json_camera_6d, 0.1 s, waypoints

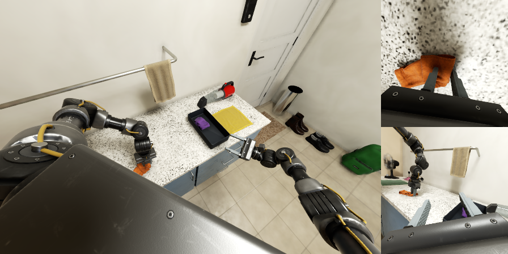R 216 82 696, -90 -39 19, 42 -88 21, 70. L -271 226 794, -14 67 73, 87 -27 41, 31. Base. Head 25 52. Camera 1039, 0 -62 -79
{"right": {"position": [0.216, 0.082, 0.696], "rotation": [-0.087, -0.271, -0.959, 0.422, -0.882, 0.211], "gripper": 0.070}, "left": {"position": [-0.271, 0.226, 0.794], "rotation": [-0.470, -0.696, 0.543, 0.871, -0.265, 0.414], "gripper": 0.031}, "base": [0.000, 0.000, 0.000], "head": [0.437, 0.908]}

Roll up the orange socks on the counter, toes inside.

{"right": {"position": [0.215, 0.082, 0.696], "rotation": [-0.092, -0.261, -0.961, 0.423, -0.884, 0.200], "gripper": 0.070}, "left": {"position": [-0.273, 0.228, 0.793], "rotation": [-0.470, -0.698, 0.541, 0.875, -0.285, 0.392], "gripper": 0.023}, "base": [0.000, 0.000, -0.001], "head": [0.435, 0.908]}
